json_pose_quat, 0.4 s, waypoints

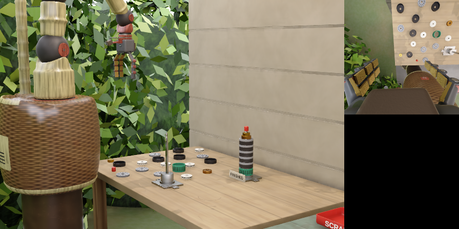R 443 178 394, -1 0 -100, 0 -100 0, 132. Base. Camera -653 -1913 581, 54 83 -15, 84 -54 -1
{"arm": {"position": [0.443, 0.178, 0.394], "rotation": [0.000, -1.000, 0.000, 0.003], "gripper": 0.132}, "base": [0.000, 0.000, 0.000]}

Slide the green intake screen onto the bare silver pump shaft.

{"arm": {"position": [0.463, 0.119, 0.338], "rotation": [0.000, -0.999, -0.001, 0.034], "gripper": 0.092}}
